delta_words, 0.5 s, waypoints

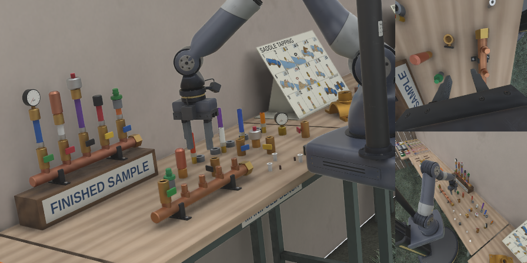R -51 445 1659, 0 100 0, 88 0 -47, 47. Base. Camera 562, -3 24 97, 99 13 0

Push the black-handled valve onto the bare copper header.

R right 31 down 34 away 81 cw 25 B500500500
